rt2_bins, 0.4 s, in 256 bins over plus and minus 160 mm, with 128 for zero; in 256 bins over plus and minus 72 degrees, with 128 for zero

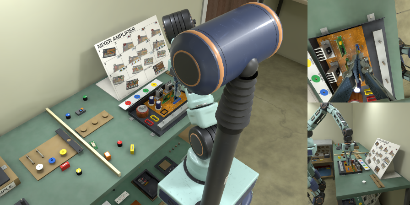R 426 -320 922, 0 1 -100, -100 -1 0, 0. Base. Camera -273 573 1904, 51 -53 -68, -72 -70 1

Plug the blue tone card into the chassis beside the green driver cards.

0 128 128 118 128 128 128 255 128 128 128
